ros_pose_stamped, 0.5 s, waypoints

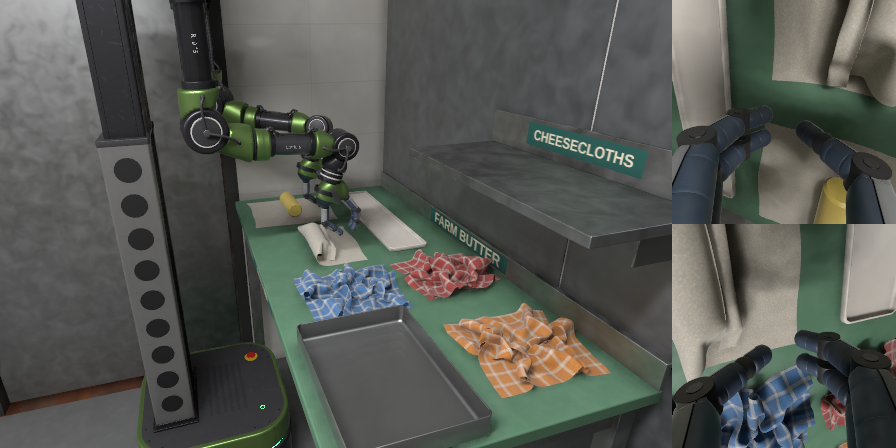R 418 -203 891, 34 0 -94, 94 0 34, 20, tips 0 -19 145, 12 18 146, -12 18 147. L 424 30 893, 34 0 -94, -94 0 -34, 20, tips 0 19 146, 12 -18 147, -12 -18 147. Base. Camera 36 -1312 1393, 28 88 -39, 95 -31 -1
right_pose: {position: {x: 0.4176, y: -0.2028, z: 0.8912}, orientation: {x: 0.695, y: 0.697, z: 0.124, w: 0.124}}
right_gripper: {position: 0.0199}
right_thumb: {thumb_x: 0.0000, thumb_y: -0.0193, thumb_z: 0.1452}
right_index: {index_x: 0.0115, index_y: 0.0177, index_z: 0.1464}
right_middle: {middle_x: -0.0115, middle_y: 0.0177, middle_z: 0.1465}
left_pose: {position: {x: 0.4243, y: 0.0300, z: 0.8928}, orientation: {x: -0.696, y: 0.697, z: -0.124, w: 0.121}}
left_gripper: {position: 0.0201}
left_thumb: {thumb_x: 0.0000, thumb_y: 0.0191, thumb_z: 0.1458}
left_index: {index_x: 0.0115, index_y: -0.0183, index_z: 0.1468}
left_middle: {middle_x: -0.0115, middle_y: -0.0180, middle_z: 0.1467}
base: {forward: 0.0000, left: 0.0000, turn_left: 0.000}

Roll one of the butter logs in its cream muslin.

right_pose: {position: {x: 0.3624, y: -0.1522, z: 0.8963}, orientation: {x: 0.686, y: 0.690, z: 0.165, w: 0.165}}
right_gripper: {position: 0.0202}
right_thumb: {thumb_x: 0.0000, thumb_y: -0.0200, thumb_z: 0.1454}
right_index: {index_x: 0.0115, index_y: 0.0176, index_z: 0.1465}
right_middle: {middle_x: -0.0115, middle_y: 0.0178, middle_z: 0.1464}
left_pose: {position: {x: 0.3541, y: 0.1507, z: 0.9024}, orientation: {x: -0.699, y: 0.697, z: -0.111, w: 0.112}}
left_gripper: {position: 0.0246}
left_thumb: {thumb_x: 0.0000, thumb_y: 0.0212, thumb_z: 0.1458}
left_index: {index_x: 0.0115, index_y: -0.0204, index_z: 0.1469}
left_middle: {middle_x: -0.0115, middle_y: -0.0201, middle_z: 0.1468}
base: {forward: 0.0001, left: 0.0000, turn_left: 0.000}
